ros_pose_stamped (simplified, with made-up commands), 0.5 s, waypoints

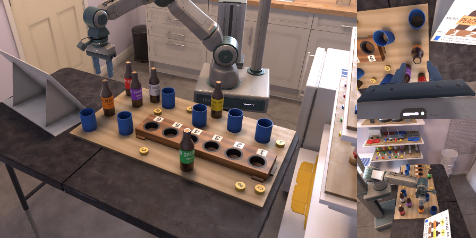R 414 -451 212, 0 1 -100, -28 -96 -1, 52. Base. Camera 1541 107 851, -79 -18 -58, -22 98 -1
pose: {position: {x: 0.4142, y: -0.4508, z: 0.2117}, orientation: {x: -0.990, y: 0.143, z: -0.001, w: 0.004}}
gripper: {position: 0.0517}
base: {forward: 0.0000, left: 0.0000, turn_left: 0.000}

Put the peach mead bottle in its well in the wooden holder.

pose: {position: {x: 0.4153, y: -0.4545, z: 0.1561}, orientation: {x: -0.989, y: 0.145, z: -0.003, w: 0.000}}
